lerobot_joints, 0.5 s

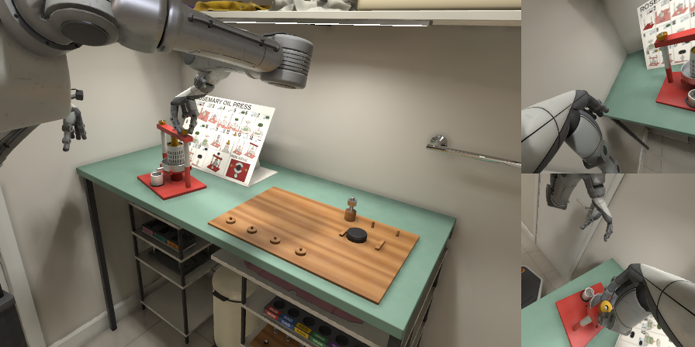R joints 62 47 -67 111 90 -55 -26, 557 -47 1068, -1 -2 -100, -9 100 -1, 17, tips 16 34 134, 26 68 135, 6 67 135, -11 46 60. L joints -7 13 -36 144 -30 -114 55, 370 237 1032, 0 0 -100, -82 -57 0, 104, tips 9 10 133, 25 -112 135, 6 -113 135, -11 -113 131. Torso joints 904. Base. Camera -316 -718 1370, 84 38 -38, 43 -90 3
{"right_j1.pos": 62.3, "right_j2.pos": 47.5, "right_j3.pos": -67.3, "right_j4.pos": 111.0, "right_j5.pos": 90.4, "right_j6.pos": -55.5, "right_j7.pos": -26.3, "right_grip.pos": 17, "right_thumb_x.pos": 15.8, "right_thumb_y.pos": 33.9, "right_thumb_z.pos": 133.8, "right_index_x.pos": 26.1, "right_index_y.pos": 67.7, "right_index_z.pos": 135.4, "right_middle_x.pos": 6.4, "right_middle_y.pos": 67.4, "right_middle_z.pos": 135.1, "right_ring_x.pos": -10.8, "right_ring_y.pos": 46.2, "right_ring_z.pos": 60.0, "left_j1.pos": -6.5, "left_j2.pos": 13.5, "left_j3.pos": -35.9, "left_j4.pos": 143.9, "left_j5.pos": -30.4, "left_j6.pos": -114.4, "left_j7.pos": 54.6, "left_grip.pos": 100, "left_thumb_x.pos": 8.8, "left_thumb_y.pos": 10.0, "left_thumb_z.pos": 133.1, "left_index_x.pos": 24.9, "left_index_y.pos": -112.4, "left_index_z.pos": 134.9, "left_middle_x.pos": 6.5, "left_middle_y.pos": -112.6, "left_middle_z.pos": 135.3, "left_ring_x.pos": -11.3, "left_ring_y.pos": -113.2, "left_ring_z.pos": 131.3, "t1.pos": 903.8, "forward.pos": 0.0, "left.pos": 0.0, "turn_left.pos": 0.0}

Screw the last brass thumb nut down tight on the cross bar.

{"right_j1.pos": 49.1, "right_j2.pos": 43.6, "right_j3.pos": -65.7, "right_j4.pos": 125.5, "right_j5.pos": 33.1, "right_j6.pos": -72.1, "right_j7.pos": 54.9, "right_grip.pos": 3, "right_thumb_x.pos": 11.7, "right_thumb_y.pos": 54.3, "right_thumb_z.pos": 126.8, "right_index_x.pos": 23.9, "right_index_y.pos": 56.3, "right_index_z.pos": 131.9, "right_middle_x.pos": 6.2, "right_middle_y.pos": 57.5, "right_middle_z.pos": 131.1, "right_ring_x.pos": -10.8, "right_ring_y.pos": 45.4, "right_ring_z.pos": 60.6, "left_j1.pos": -6.5, "left_j2.pos": 13.5, "left_j3.pos": -35.9, "left_j4.pos": 143.8, "left_j5.pos": -30.4, "left_j6.pos": -114.3, "left_j7.pos": 54.6, "left_grip.pos": 100, "left_thumb_x.pos": 8.8, "left_thumb_y.pos": 10.0, "left_thumb_z.pos": 133.1, "left_index_x.pos": 24.9, "left_index_y.pos": -112.4, "left_index_z.pos": 134.9, "left_middle_x.pos": 6.5, "left_middle_y.pos": -112.6, "left_middle_z.pos": 135.3, "left_ring_x.pos": -11.3, "left_ring_y.pos": -113.2, "left_ring_z.pos": 131.3, "t1.pos": 903.8, "forward.pos": 0.1, "left.pos": 0.1, "turn_left.pos": 0.0}
